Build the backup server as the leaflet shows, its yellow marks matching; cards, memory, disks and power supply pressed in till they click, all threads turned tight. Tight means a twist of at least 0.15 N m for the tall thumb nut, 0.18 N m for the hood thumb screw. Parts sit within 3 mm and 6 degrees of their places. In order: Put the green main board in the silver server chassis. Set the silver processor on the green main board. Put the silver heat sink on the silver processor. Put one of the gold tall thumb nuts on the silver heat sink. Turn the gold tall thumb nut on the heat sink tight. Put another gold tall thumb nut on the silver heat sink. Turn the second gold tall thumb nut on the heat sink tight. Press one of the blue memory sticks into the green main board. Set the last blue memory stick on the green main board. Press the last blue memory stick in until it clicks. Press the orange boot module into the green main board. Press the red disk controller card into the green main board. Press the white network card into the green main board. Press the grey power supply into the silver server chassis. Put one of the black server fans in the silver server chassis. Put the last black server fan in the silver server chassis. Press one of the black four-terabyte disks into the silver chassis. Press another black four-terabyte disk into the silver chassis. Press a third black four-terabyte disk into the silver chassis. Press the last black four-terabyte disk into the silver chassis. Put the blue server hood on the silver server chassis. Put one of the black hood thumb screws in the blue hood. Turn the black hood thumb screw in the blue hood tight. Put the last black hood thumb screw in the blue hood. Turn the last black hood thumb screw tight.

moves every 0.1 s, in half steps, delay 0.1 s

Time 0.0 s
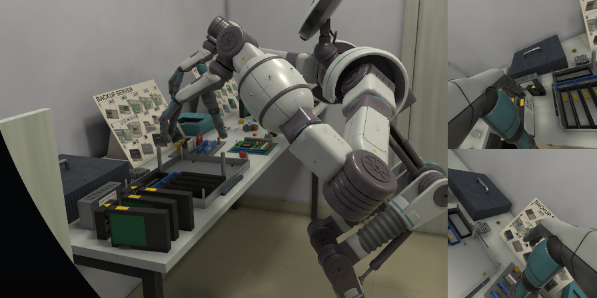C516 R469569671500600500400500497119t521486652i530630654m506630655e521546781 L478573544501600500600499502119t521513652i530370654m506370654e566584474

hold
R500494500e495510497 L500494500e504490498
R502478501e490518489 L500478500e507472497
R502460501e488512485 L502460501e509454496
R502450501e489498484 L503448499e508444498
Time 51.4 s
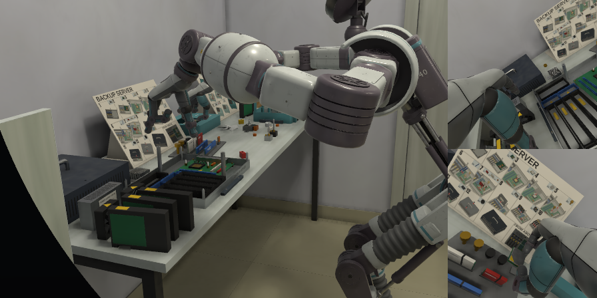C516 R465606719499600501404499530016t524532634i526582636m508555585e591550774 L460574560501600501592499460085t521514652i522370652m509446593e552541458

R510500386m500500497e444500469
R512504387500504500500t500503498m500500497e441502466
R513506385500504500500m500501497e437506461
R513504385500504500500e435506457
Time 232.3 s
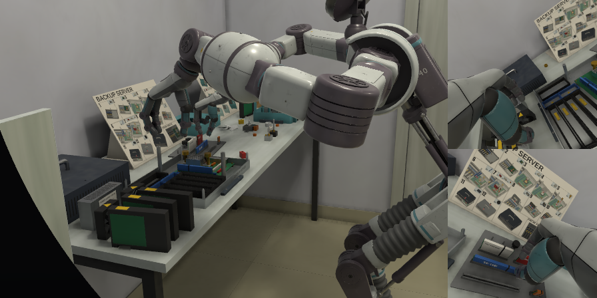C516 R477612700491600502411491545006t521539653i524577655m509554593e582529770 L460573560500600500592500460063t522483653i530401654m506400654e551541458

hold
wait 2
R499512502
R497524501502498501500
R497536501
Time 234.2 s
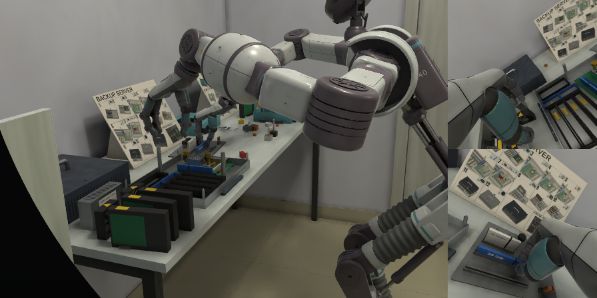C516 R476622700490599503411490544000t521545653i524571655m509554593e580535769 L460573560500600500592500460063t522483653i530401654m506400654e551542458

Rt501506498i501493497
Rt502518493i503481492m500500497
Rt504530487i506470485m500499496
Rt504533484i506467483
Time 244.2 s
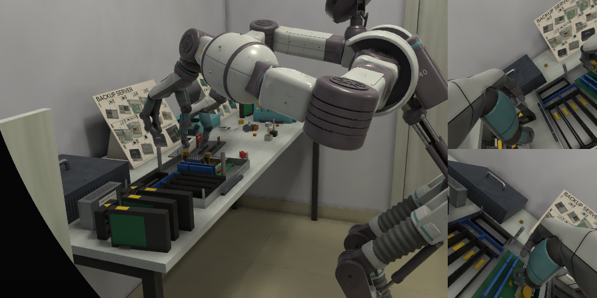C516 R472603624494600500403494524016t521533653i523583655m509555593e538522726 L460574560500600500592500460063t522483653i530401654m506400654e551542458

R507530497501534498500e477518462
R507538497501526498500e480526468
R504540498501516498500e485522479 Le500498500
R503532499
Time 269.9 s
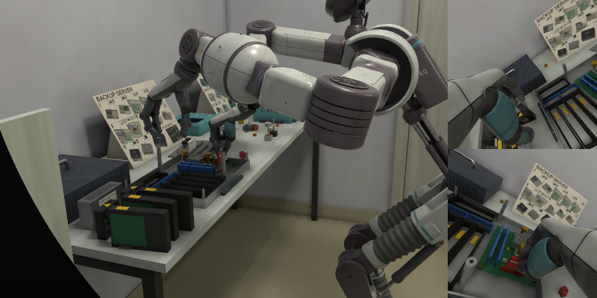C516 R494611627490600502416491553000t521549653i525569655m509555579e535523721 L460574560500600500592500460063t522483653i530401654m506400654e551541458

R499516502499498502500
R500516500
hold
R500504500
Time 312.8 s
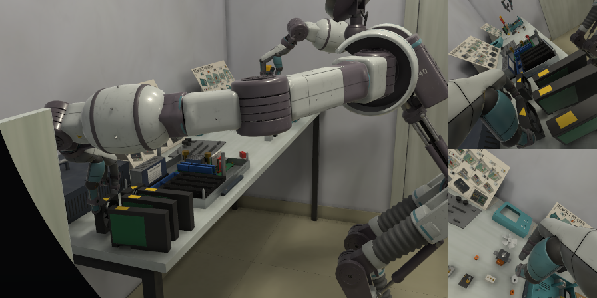C516 R550575770501600499408501539002t521542653i524574655m509554593e686542776 L421606523501600502475502403048t521489653i522396655m509446581e517542480

L508398521
L515406545498502499500e504474498
L525432573498504499500e504480498
L533460594e505488496
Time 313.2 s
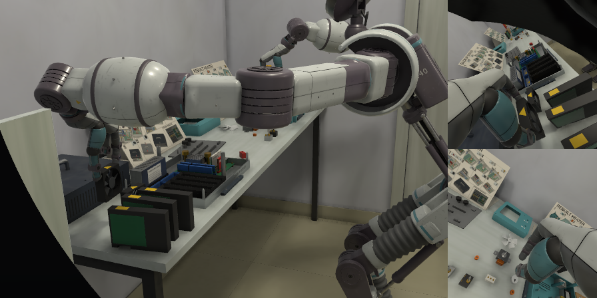C516 R550575770501600499408501539002t521542653i524574655m509554593e686542776 L423586529501600501474501404049t521489653i522396655m509445580e518538479

L538486604501504498500e501496498
L539498607501506498500e498498503
L539506607501506498500e493502507
L538506609503506499500e489500510
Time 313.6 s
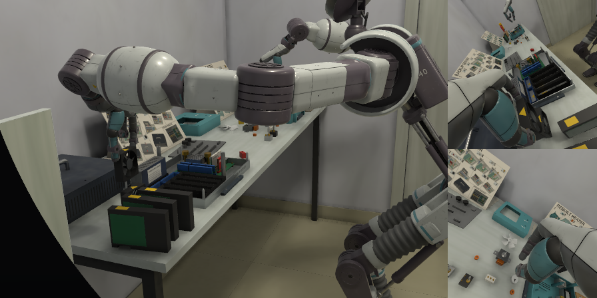C516 R550575770501600499408501539002t521542653i524574655m509554593e686543776 L431583551501600500470500404049t521489653i522396655m509445580e518536480

L540506610503506499500e483498515
L540506610e482498517
L540506610503504499500e476496523
L540508610503506499500
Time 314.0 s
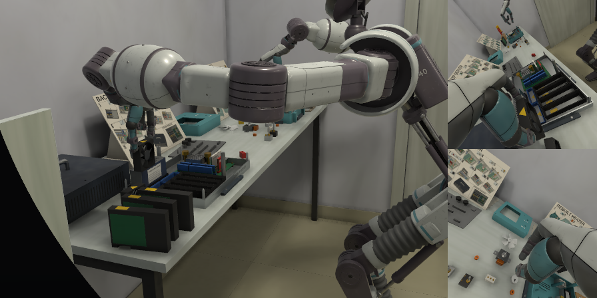C516 R550575770501600499408501539002t521542653i524574655m509554593e686543776 L439584573501600500467500405049t521489653i522396655m509445580e515535482

L540508610503506499500
L539512607501504498500
L537520606501504498500e468498536
L536534598502504501500e470496536
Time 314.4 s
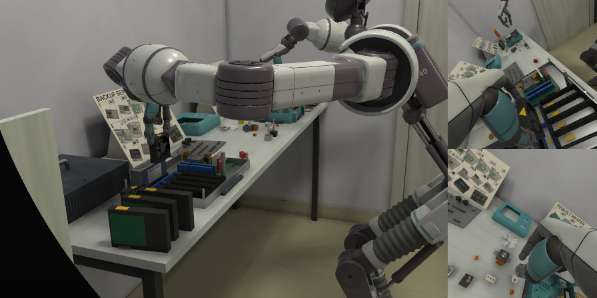C516 R550575770501600499408501539002t521542653i524574655m509554593e686543776 L448586595502600500464500407049t521489653i522396655m509445580e509535489

L525554565502504501500
L511570531
L503570507
L501548498
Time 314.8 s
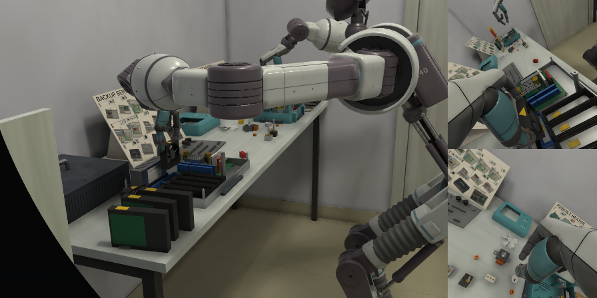C516 R550575771501600499408501539002t521542653i524574655m509554593e686542776 L453598607502600500462500408049t521489653i522396655m509445580e504537495

L499524497
hold
hold
hold
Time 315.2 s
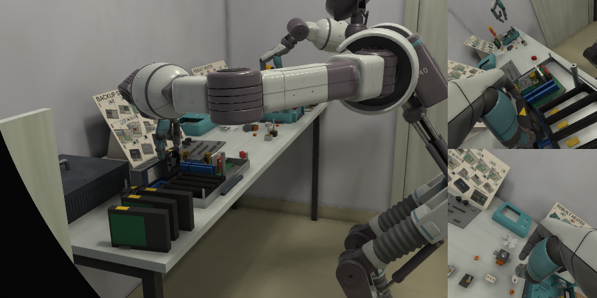C516 R550575770501600499408501539002t521542653i524574655m509554593e686542776 L452602607502600500462501408049t521489653i522396655m509445580e504539495

hold
L500504500503498499500
L497508501504496498500
L498510499504496498500
L498510499
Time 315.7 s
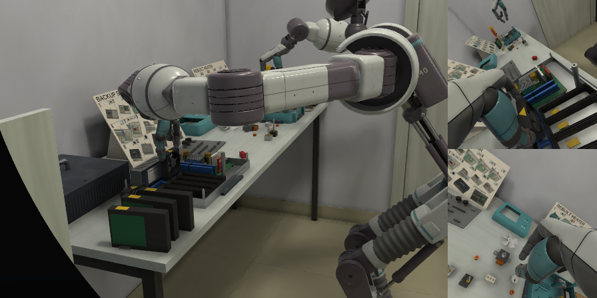C516 R550575770501600499408501539002t521542653i524574655m509554593e686542776 L452603607502600502463503407049t521489653i522396655m509445580e505540494

L500512500
L499512502
L500510500e500496500
L500510500
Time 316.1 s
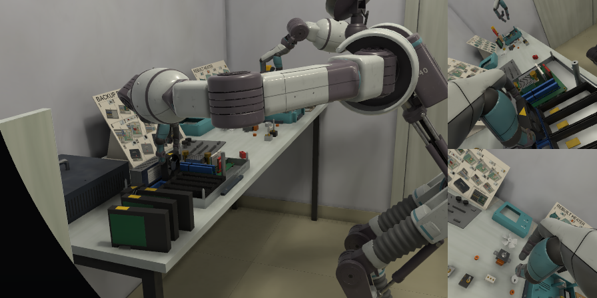C516 R550575770501600499408501539002t521542653i524574655m509554593e686542776 L452606607503600503464504407049t522490653i522396655m509445580e505541494

L502514501
L499512502
L500510500
L502510501
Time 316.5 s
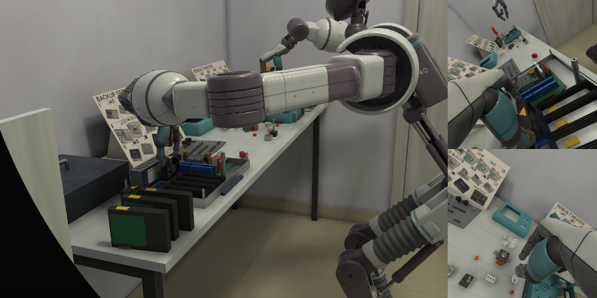C516 R550575770501600499408501539002t521542653i524574655m509554593e686542776 L452608607503600503464503407049t522490653i522396655m509445580e505541494

L502512501
L500512500
L500508500
hold
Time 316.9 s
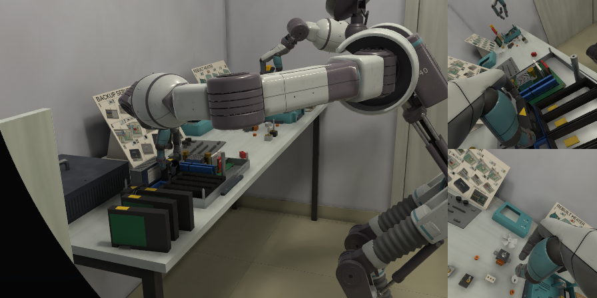C516 R550575770501600499408501539002t521542653i524574655m509554593e686542776 L452610607503600503464503407049t522490653i522396655m509445580e504542495

hold
L502502501t502477498i502523498m500500499
Lt500496500i500504500m500500499
Lt500501500i500499500m500500501
Lm500500501
Lt501500500i500499500
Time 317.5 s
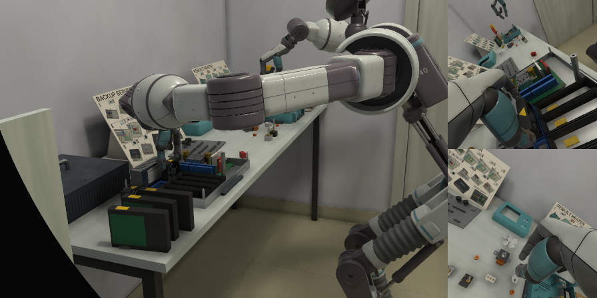C516 R550575770501600499408501539002t521542653i524574655m509554593e686542776 L452611607502600502464503407051t521491653i521395655m509445579e504542495

Lt500501500
Lt500503500i500497500
Lt500506500i501493500m500501505
Lt500504500i500494500m500500507
Lt500501500i500498500m500500507
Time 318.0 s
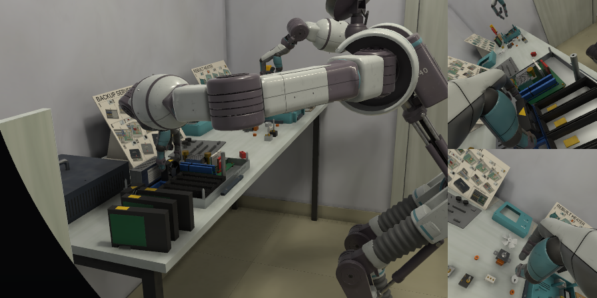C516 R550575770501600499408501539002t521542653i524574655m509554593e686542776 L452611607503600503464504407059t522496653i522389655m509446583e504542495

L500494500m500500507
L500484500m500500506
L500474500t500499500
L500466500m500500502
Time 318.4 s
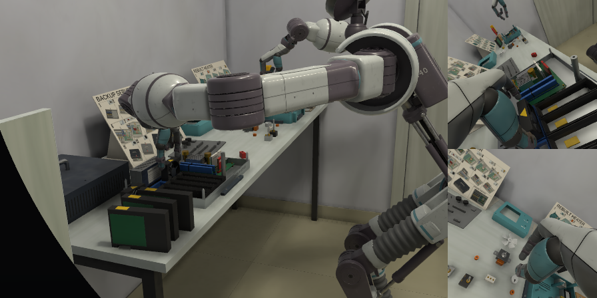C516 R550575770501600499408501539002t521542653i524574655m509554593e686542776 L452609607503600503464504407059t521496653i521388655m509446591e505542494

L500464500
L500466500e502484497
L500474500
hold
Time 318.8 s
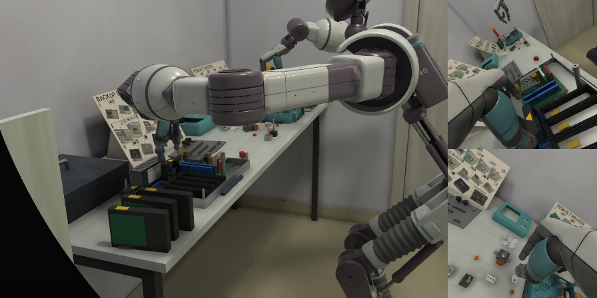C516 R550575770501600499408501539002t521542653i524574655m509554593e686542776 L452602607502600503464504407058t521496653i521388655m509446592e505540494

hold
hold
hold
L496500491500492500500t500497500i500503500
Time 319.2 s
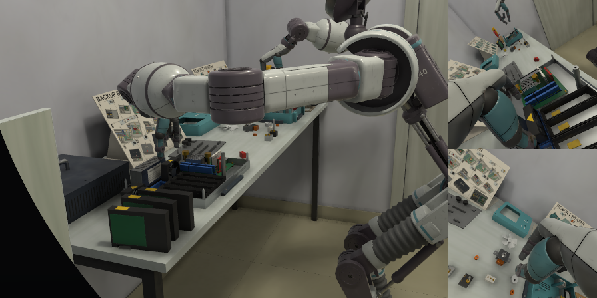C516 R550575770501600499408501539002t521542653i524574655m509554593e686543776 L452601607503600503464504407058t521496653i521388655m509446592e505539494

L493498481500484500500t500493500i500506500
L489498469500474500500t500490500i500509500
L487498461502468501500t500489500i500510500
L485498455502464501500t500489500i500511500
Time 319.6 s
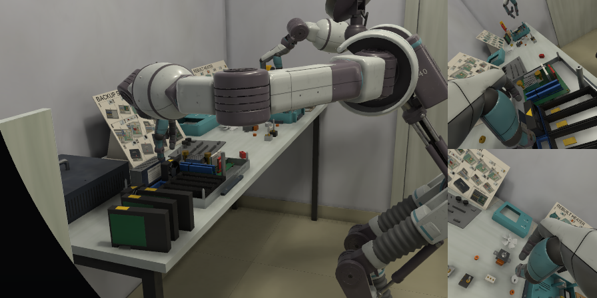C516 R550575771501600499408501539002t521542653i524574655m509554593e686543776 L450601603502600503477503403047t521488653i521396655m509446592e508539490

L486498454500462500500t500490500i500511500
L485498453500460500500t500502500i500501500e544494457
L485498453502460501500t500493499i501508499m500500499e545494458
L485498453501460503500t500501500i500502500m500500501
